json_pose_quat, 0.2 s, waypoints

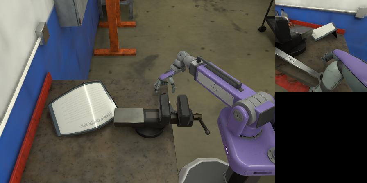R 399 -341 49, 0 49 -87, 100 0 0, 86, tips 15 -4 122, 24 99 121, 6 95 123, -9 31 78, -18 32 70. Camera 564 708 1165, 0 -68 -73, -100 1 -1
{"arm": {"position": [0.399, -0.341, 0.049], "rotation": [0.180, -0.683, -0.685, -0.179], "gripper": 0.086, "thumb": [0.015, -0.004, 0.122], "index": [0.024, 0.099, 0.121], "middle": [0.006, 0.095, 0.123], "ring": [-0.009, 0.031, 0.078], "little": [-0.018, 0.032, 0.070]}}

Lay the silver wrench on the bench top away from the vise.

{"arm": {"position": [0.398, -0.322, 0.054], "rotation": [0.201, -0.672, -0.682, -0.206], "gripper": 0.068, "thumb": [0.015, 0.006, 0.122], "index": [0.024, 0.089, 0.123], "middle": [0.006, 0.084, 0.123], "ring": [-0.009, 0.031, 0.077], "little": [-0.018, 0.032, 0.071]}}
